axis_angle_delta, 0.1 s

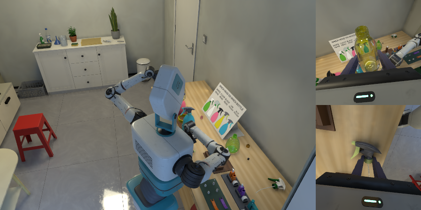R 384 191 18, 9 23 -97, -93 38 1, 32. L 416 290 439, 68 -48 -56, -57 -82 0, 69. Base. Camera -443 -715 1239, 45 69 -57, 83 -56 -2

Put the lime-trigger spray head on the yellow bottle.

right position: 0.0 0.0 0.0; gripper: 2.5
left position: 0.0 0.0 0.0; gripper: 6.4
